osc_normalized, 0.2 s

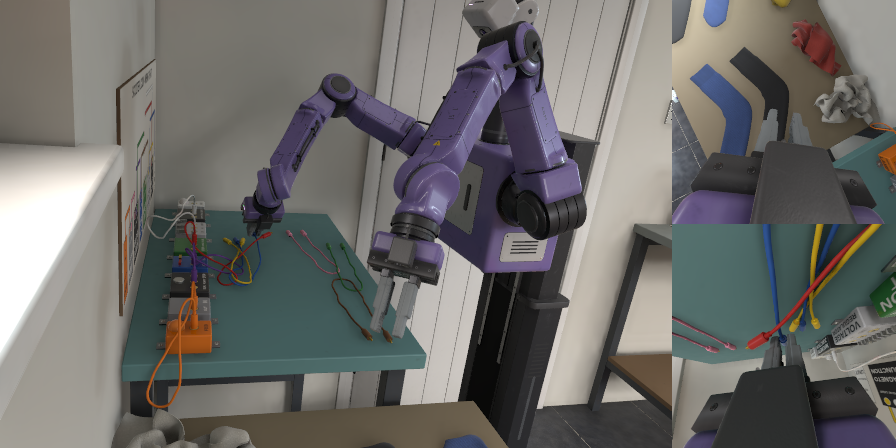R 517 -287 872, 7 -65 -76, 100 9 1, 10. L 466 446 993, 34 42 -84, 77 -64 -1, 20. Base. Camera 777 1058 1349, -32 -90 -31, -95 30 11

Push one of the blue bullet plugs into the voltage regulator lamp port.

[0.035, -0.040, 0.135, 0.245, -0.025, -0.294, 1.00, 0.000, 0.000, 0.000, 0.000, 0.000, 0.000, 0.57, 0.000, 0.000, 0.000]
